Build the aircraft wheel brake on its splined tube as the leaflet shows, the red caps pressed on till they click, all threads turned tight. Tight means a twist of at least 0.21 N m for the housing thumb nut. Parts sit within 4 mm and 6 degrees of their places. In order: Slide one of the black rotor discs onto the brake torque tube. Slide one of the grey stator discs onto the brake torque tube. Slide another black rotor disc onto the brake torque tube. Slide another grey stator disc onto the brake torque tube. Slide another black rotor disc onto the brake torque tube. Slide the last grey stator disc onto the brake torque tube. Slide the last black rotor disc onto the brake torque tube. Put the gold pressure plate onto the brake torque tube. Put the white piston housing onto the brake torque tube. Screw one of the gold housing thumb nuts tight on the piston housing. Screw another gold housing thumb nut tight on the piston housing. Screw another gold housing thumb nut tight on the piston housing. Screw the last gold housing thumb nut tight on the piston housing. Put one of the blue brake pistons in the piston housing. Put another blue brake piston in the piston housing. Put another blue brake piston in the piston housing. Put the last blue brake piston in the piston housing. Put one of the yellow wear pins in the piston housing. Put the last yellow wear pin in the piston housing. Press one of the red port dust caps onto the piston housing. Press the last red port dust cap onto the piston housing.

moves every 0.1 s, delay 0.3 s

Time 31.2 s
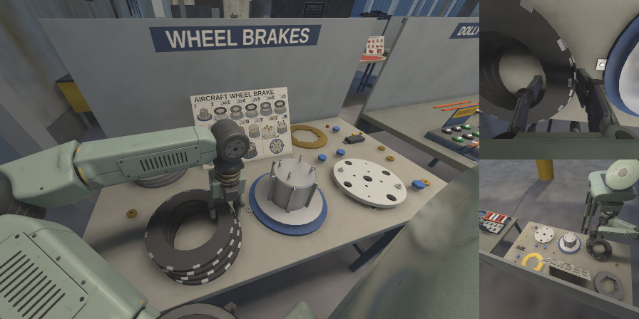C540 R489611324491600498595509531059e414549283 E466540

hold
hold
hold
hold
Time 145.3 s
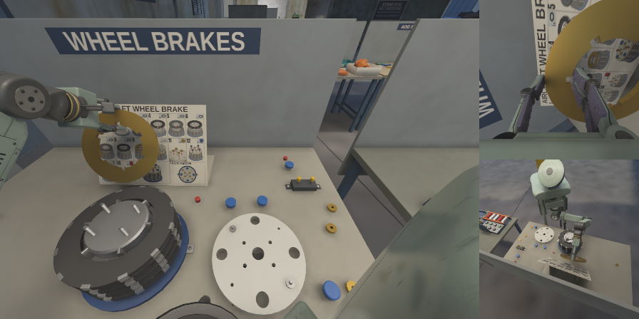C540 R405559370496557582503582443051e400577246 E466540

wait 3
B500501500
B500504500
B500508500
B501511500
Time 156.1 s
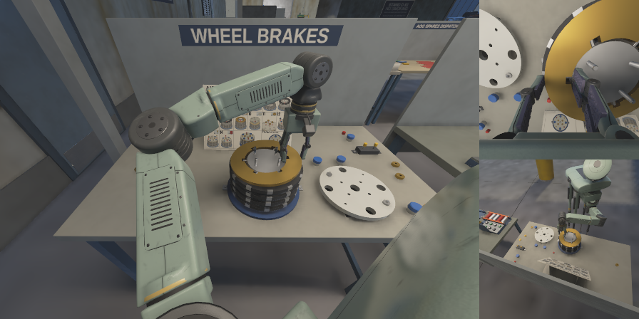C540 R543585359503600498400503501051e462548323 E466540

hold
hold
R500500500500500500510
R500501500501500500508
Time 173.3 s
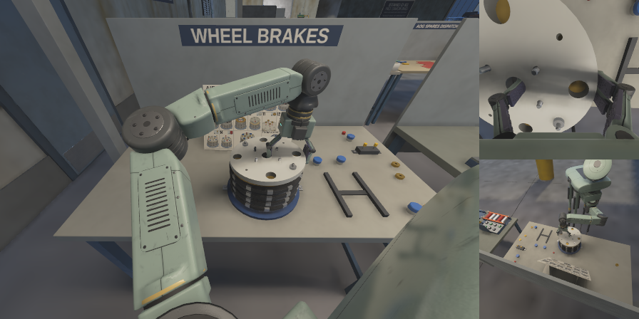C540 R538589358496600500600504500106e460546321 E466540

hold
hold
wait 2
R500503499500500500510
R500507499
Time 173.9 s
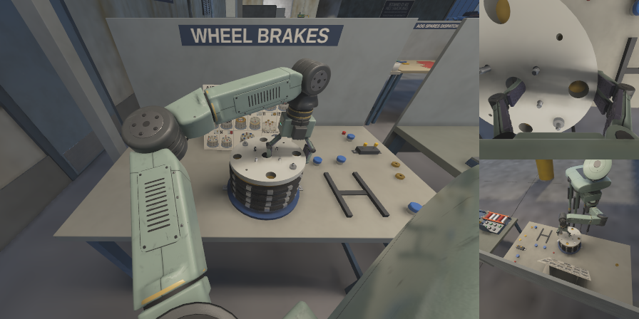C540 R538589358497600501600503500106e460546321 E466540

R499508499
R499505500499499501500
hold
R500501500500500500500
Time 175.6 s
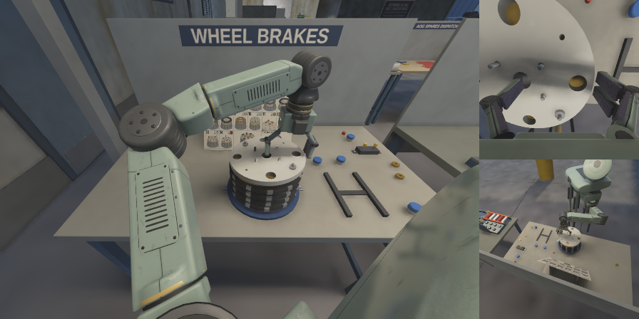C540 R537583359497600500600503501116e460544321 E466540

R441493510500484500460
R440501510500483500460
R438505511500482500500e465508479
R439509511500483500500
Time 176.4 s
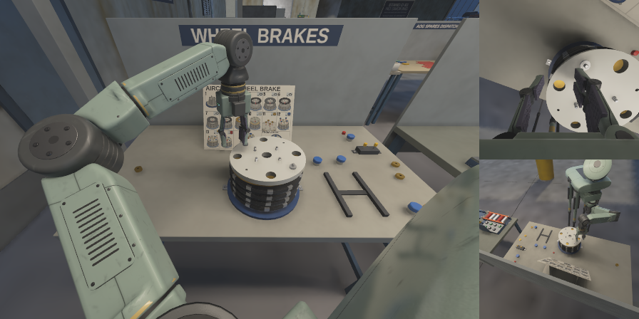C540 R492576366498600500590502543050e435542305 E466540

R443521510500484500500
R443520510501484500500
R441521510501484501500
R442521510500485501500
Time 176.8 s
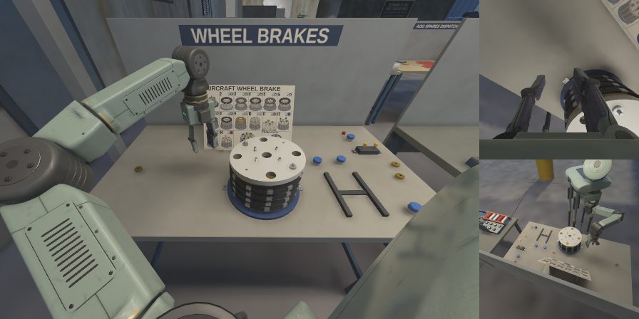C540 R466585371499600499578501563050e424547297 E466540

R444521510500485500500
R442521510501484500500
R442521510501484500500
R442522510501484501500
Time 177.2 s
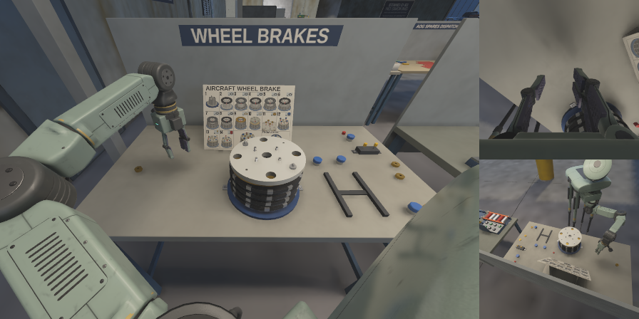C540 R441594375500600499561501580050e418552291 E466540

R444522510501485501500
R446524510501485501500
R451525510501487501500
R461523508500490500500
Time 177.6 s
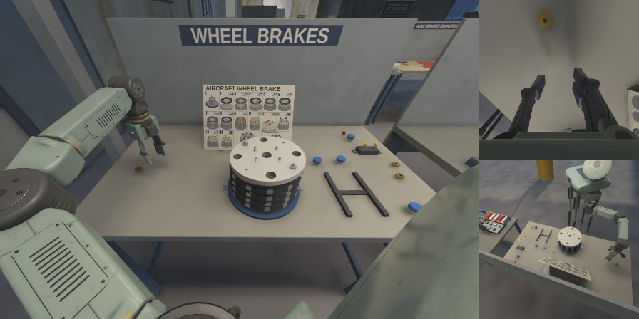C540 R415603379500600500539500592050e416558290 E466540

R473516506500493501500
R484510504501495501500
hold
R500500501
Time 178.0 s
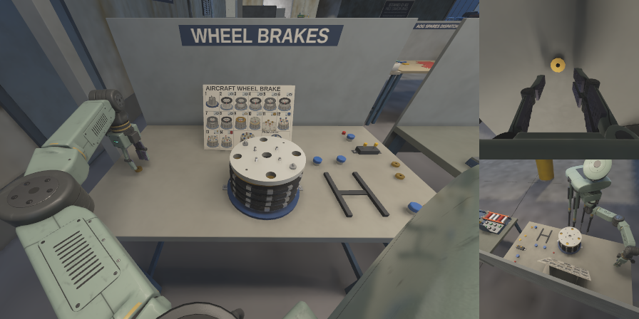C540 R396613382501600499522500597050e417564295 E466540

hold
hold
hold
hold
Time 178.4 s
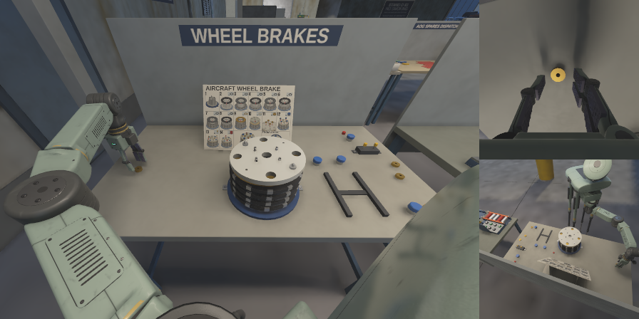C540 R393615383500600500519500598050e418565297 E466540

hold
R500500502
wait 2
R501500500
hold
R500501500500500500490
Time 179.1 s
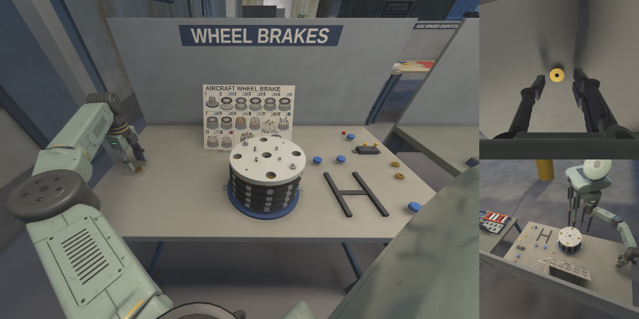C540 R393615384500600501519499598050e419565297 E466540

R499506499
R499512498
R498515498
R498514499
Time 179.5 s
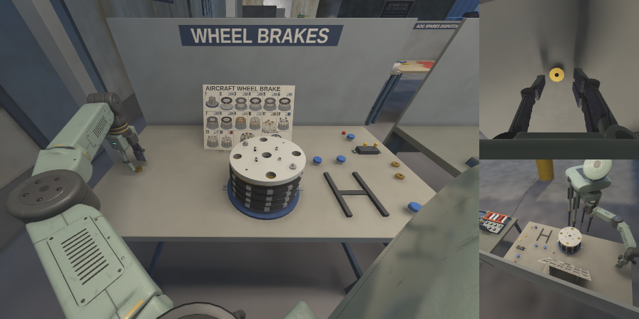C540 R393615384500600501520499598049e418565297 E466540

R500508499
hold
R500500500
hold
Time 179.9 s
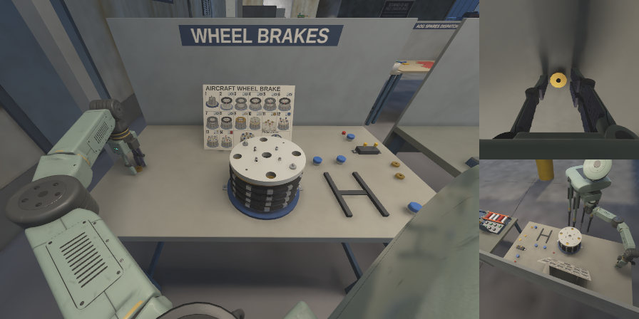C540 R393621383500600500519500598040e417568296 E466540

R500500500500500500485
R500500500
hold
hold
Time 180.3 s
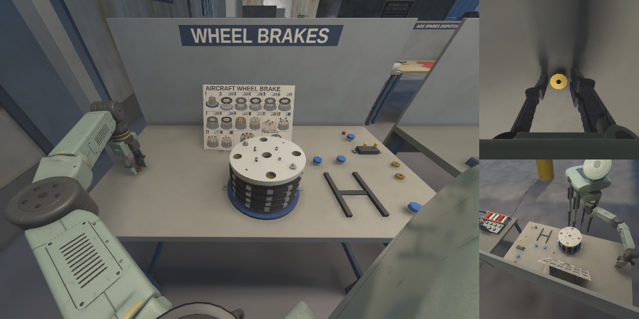C540 R393622383500600501519499598040e417568296 E466540

hold
R500499500
R500497500
R501488500
R504479500
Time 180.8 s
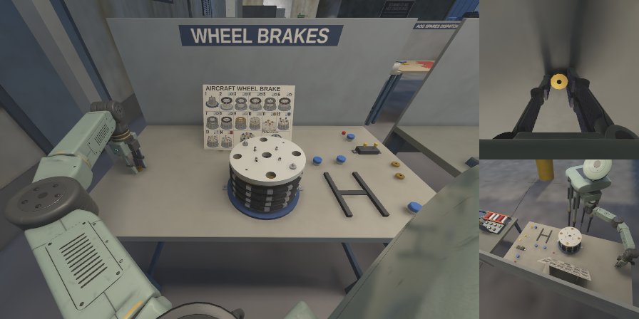C540 R393621383500600501519499598027e417568296 E466540

R518471498
R533468495500499500500
R546468494e496484490
R554471493499499500500e498487491
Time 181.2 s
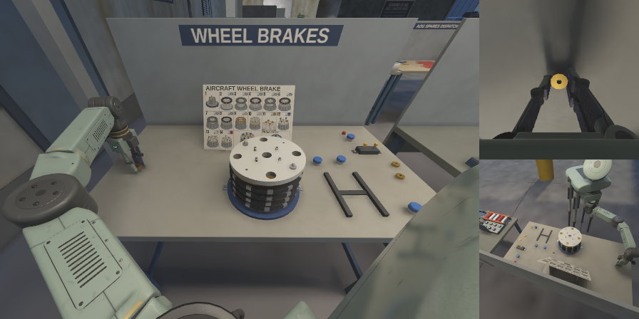C540 R393617383500600501519499598027e417566296 E466540

R557477493499498500500
R560478492
R560480492500498499500
R560480492
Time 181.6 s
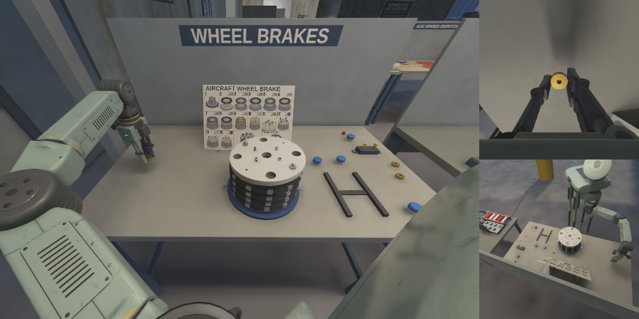C540 R412604381499600501518499598027e416559291 E466540

R561480492499498499500
R559481492
R562480493500499499500
R559481493500498499500
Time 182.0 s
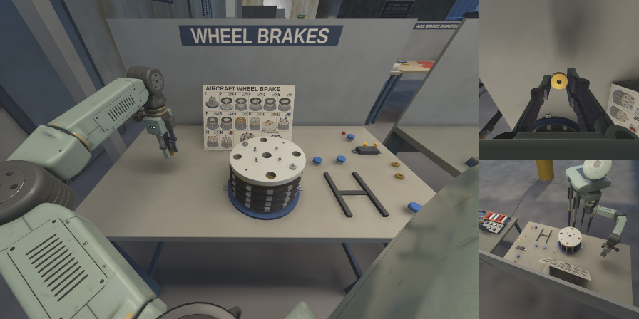C540 R438594377499600501516499599027e418553291 E466540

R561480493
R560480493499499499500
R560481492499499499500
R559483492500498500500
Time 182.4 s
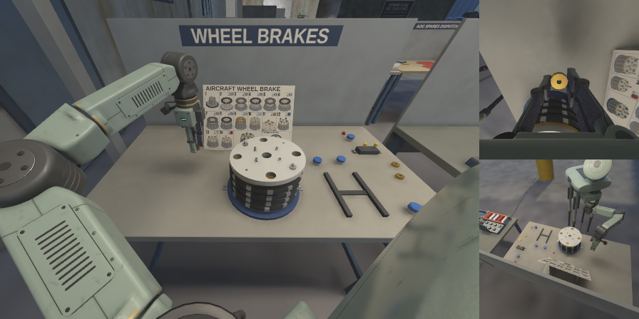C540 R464586374499600501513499599027e424546295 E466540

R560486492500498500500
R561489493e531492520
R562492493500499499500e533494520
R562495492500498499500e535493518
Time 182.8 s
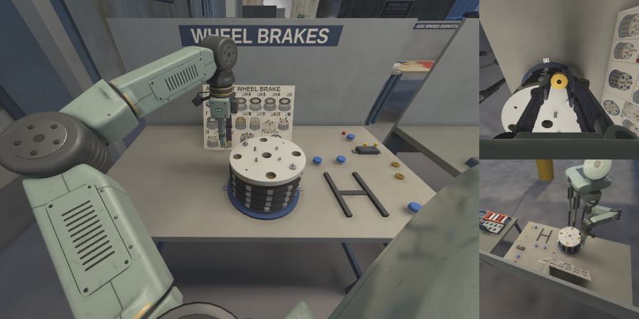C540 R490578370499600500511500599027e435539303 E466540

R558497492e535494516
R553498493500499500500e534502519
R536502496e522511517
R522506498500499499500e512511512
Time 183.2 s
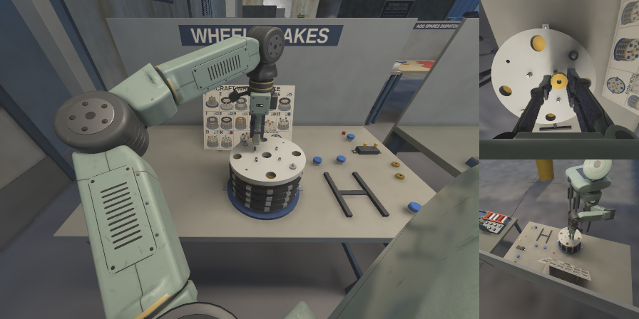C540 R517574367500600500509500600027e450535311 E466540

R510505499
hold
hold
hold
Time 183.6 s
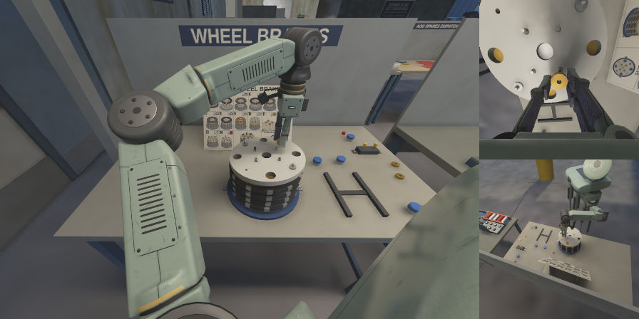C540 R534575365499600500507500600027e461538318 E466540

hold
hold
R500500500
hold
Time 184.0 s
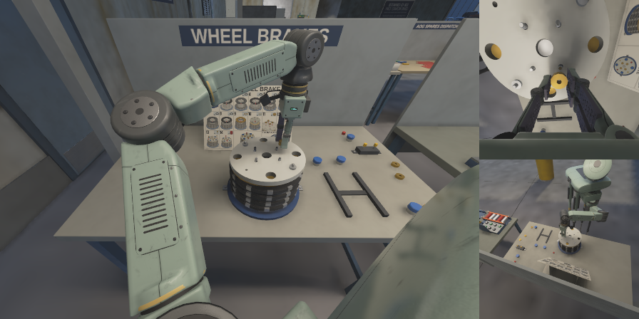C540 R535575365500600500507500600027e461538318 E466540

hold
R499500501
R497501501
R495501501
R494501501
R494501501
R494501501
R495502501
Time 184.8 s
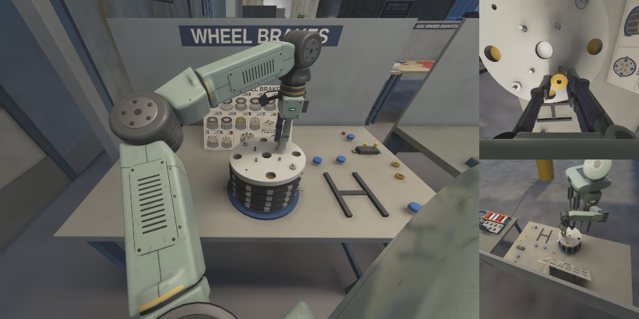C540 R534576365500600500507500600027e460538318 E466540

R496503501
R498504500
R499505500
R500505500
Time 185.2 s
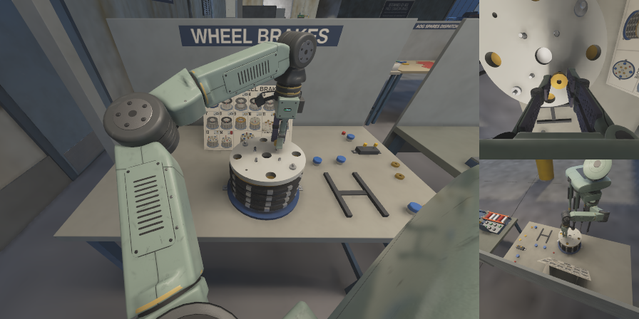C540 R531577366500600500507500600027e458539317 E466540

R500506500
R500506500
R500505500
R500505500
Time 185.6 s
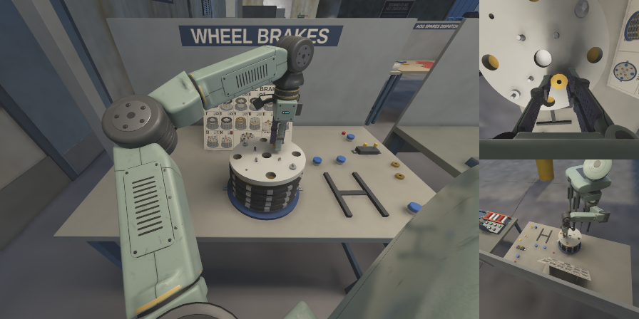C540 R530579366500600500507500600027e457540318 E466540

R500504500
R500503500
hold
R500500500
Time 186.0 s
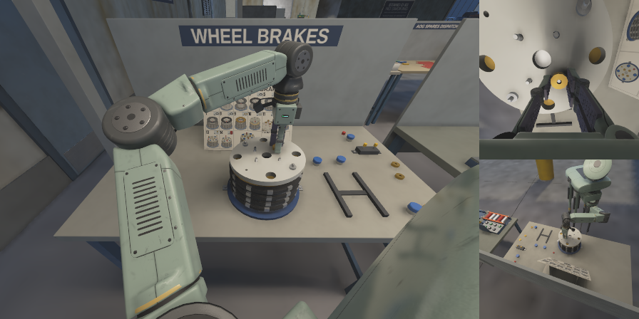C540 R531581366500600500507500600028e457540318 E466540

hold
R500499500
hold
hold
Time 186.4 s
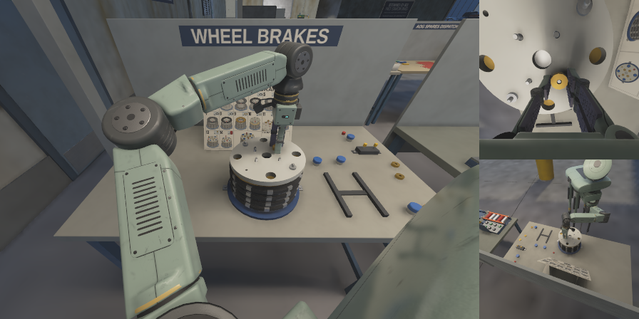C540 R531581366500600500507500600028e457540318 E466540

hold
R500499500500522500492
R500499500500543500500
R500500500500550500500
R499500500500551500500
R499500500500551500500
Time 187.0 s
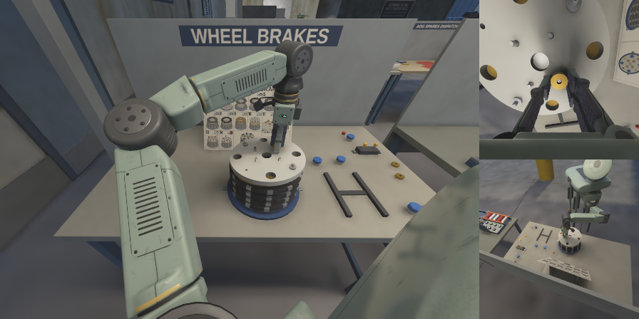C540 R531581366500600500529500596027e457541318 E466540

R499500500500551500500
R499501500501552500500
R499501500500552500504e500502501
R499500500500551501500
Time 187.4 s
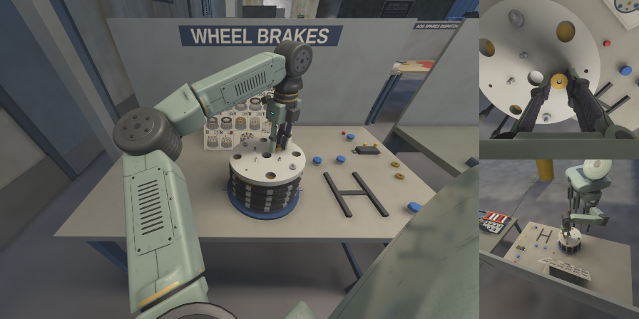C540 R530581366500600500587500549027e457546321 E466540

R499500501500551500500e500503501
R498500501500551500500e499498499
R498500501500551500500
R498500501500551501500e500503501
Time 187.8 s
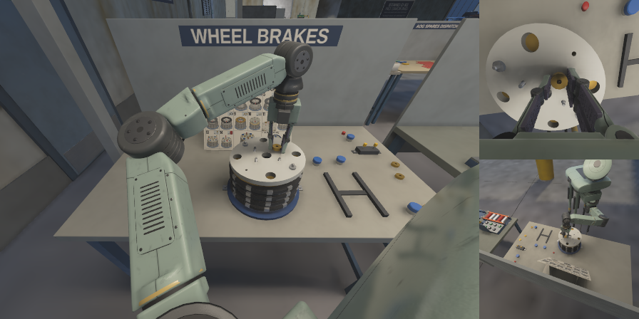C540 R530581366500600500596500473027e457549322 E466540

R499500501500552501500e500496498
R499500501501551501500
R498500501501552500500e500502501
R499500502500551500500e500497499
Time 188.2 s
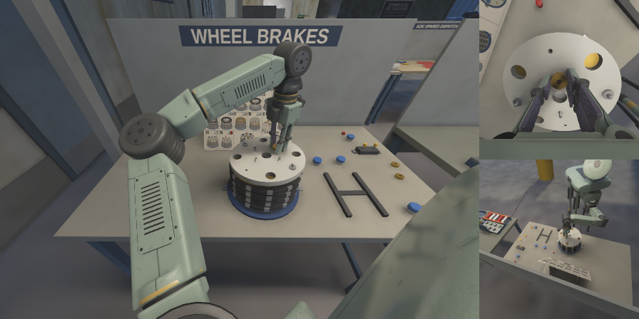C540 R530581366500600500550500413027e457550322 E466540

R499500502500551501500
R499500502501551501500e501502501
R499501502500553500500e499497498
R499501502500551500500
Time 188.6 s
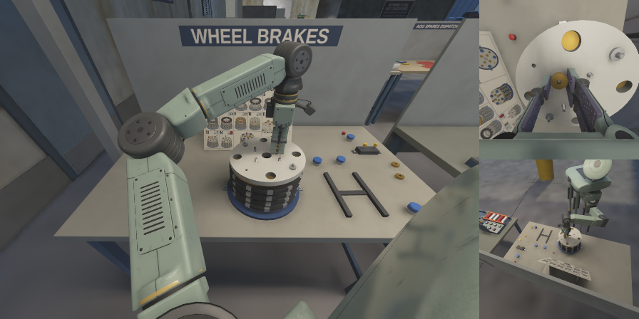C540 R530581366500600500476500403027e457549322 E466540

R500500502501551500500e500498499
R500500502501552500500e500496498
R500500502501551500500
R500500501501552500500e500499500
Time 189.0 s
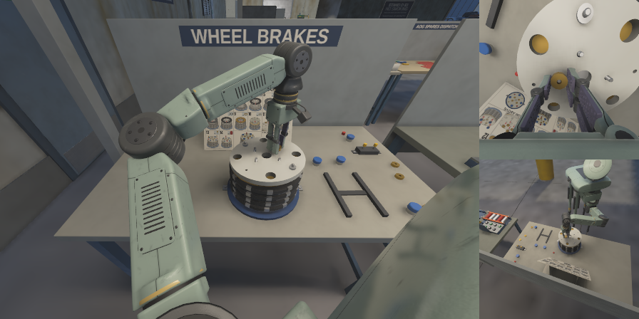C540 R530581366500600500414500449027e457549322 E466540

R500501501500551500500e500496499
R500500501500550500500
R500500501501549500500
R500500501501530500500
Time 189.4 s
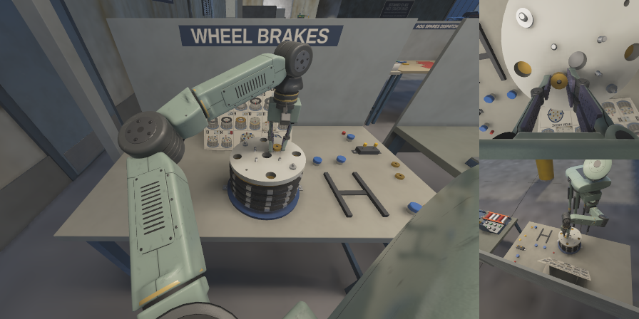C540 R531581366500600500403500523027e457549322 E466540

hold
R500500501500501500500
hold
R500500501500496500510
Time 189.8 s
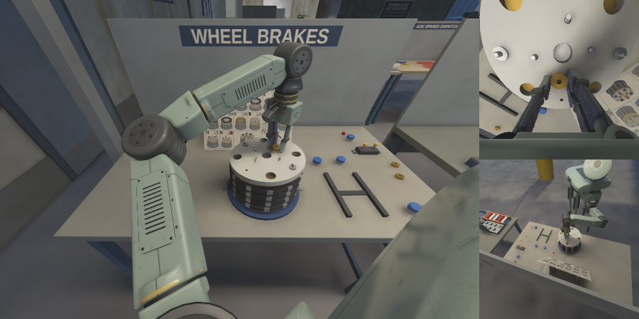C540 R531581366500600500430500571027e457551323 E466540

R500500501501475500508
R500500501501452500500
R500500500500442500500
R500500500500441500500
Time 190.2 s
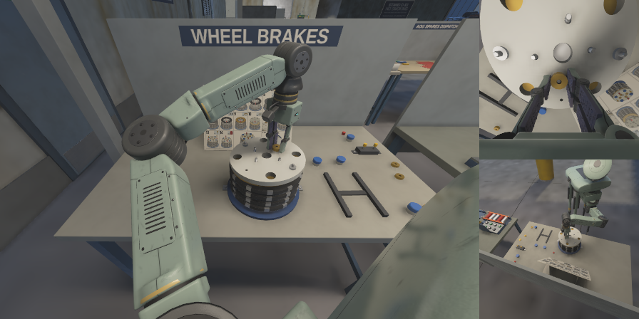C540 R530581366500600500425500567030e457551323 E466540

R499500500500440500500
R500500500500440500500
R500500500500441500500
R500500500500440499500e499492495
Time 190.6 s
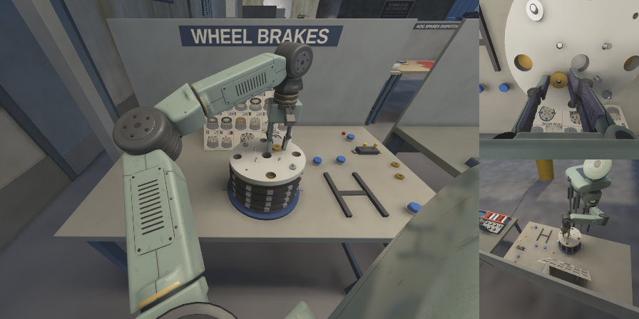C540 R530581366500600500401500487035e457546321 E466540

R499500500500440499500e498495496
R499500500500440500500e499501500
R500499499500440500500
R500500499500440500500e499499499
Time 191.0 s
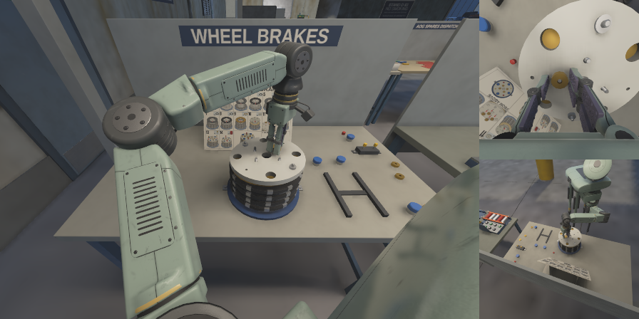C540 R530581366500600500448500415035e457540318 E466540

R499500500500440500500e499500500
R500500500500441500500e500502501
R500500500500439500500e500500500
R500500499500441500500e500501500
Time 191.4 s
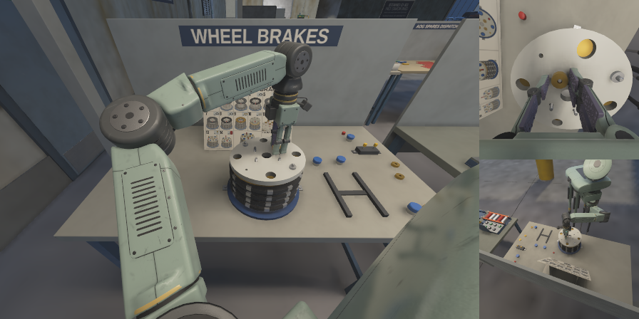C540 R530581366500600500534500406035e456540317 E466540

R500500499500441500500e500499499
R501500500500441500500e500501500
R501500500500440500500e500499500
R500500500500441500500e500501501
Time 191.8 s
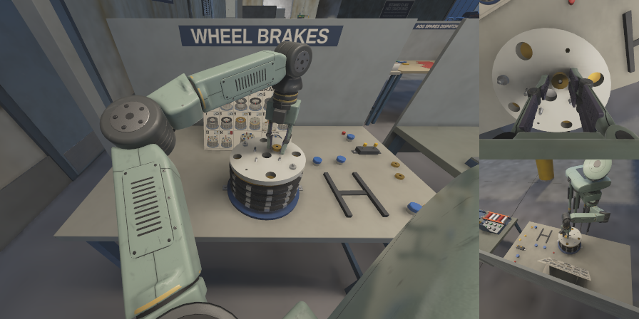C540 R530581366500600500595500468035e456540317 E466540

R500500500500440500500e500500500
R501500500500440500500e500501500
R501500500500439500500e501499500
R500500500500449500489
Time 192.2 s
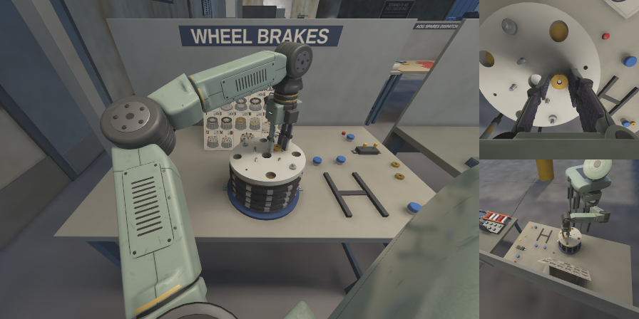C540 R530581366500600500584500554035e456540317 E466540

R500500500500489500500
R500500500500534500500
R500501500500557500500
R500501501500560500500e499519509
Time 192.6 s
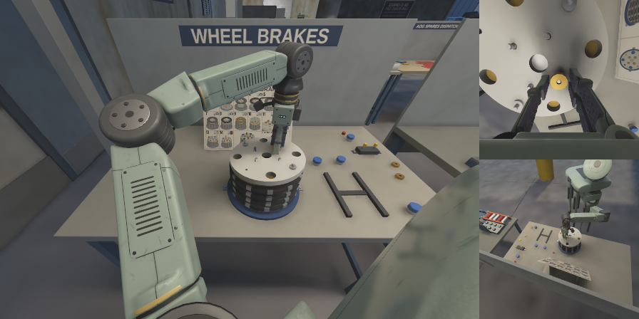C540 R530581366500600500523500597033e457539317 E466540

R499501500500560500500
R500501500500561500495
R500501499500561501500
R499501499500562501500e501504502
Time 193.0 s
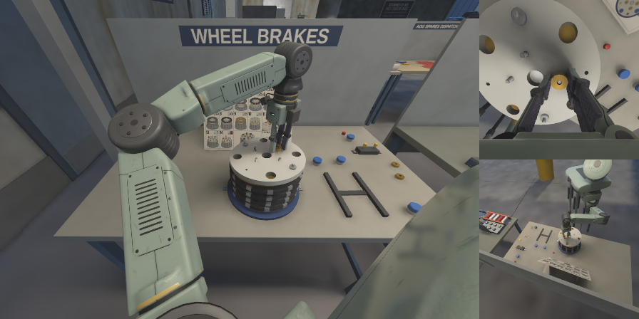C540 R530581366500600500586500551028e456544319 E466540

R499501499500560501500
R499501500500560500500e500503501
R499501500499560500500e500498499
R499501501500560501500
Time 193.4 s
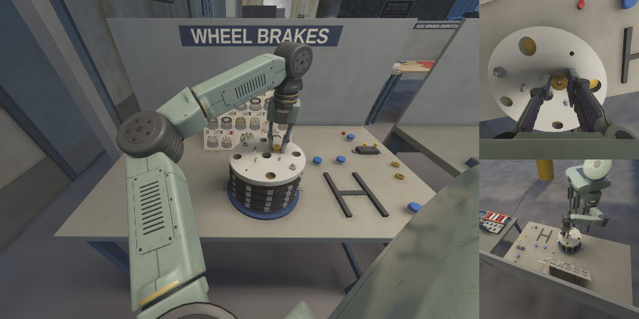C540 R530581366500600501593500464029e457549322 E466540

R499501501500560501500e500499500
R499501501500560500500e500498500
R500501501500560500500
R500501501501559500500e500498499
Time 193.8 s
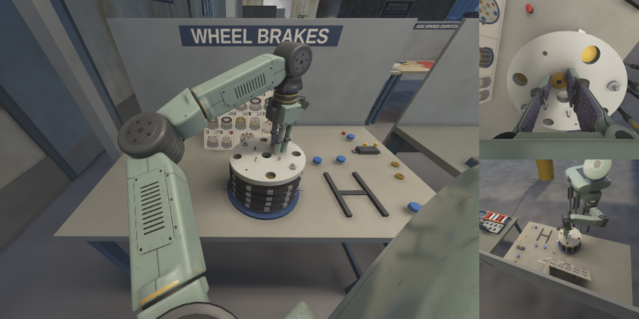C540 R530581366500600500530500405027e457549322 E466540

R500501501500561500500
R500501501500560501500e501499500
R500501501500560500500e501498500
R500501500500560500500
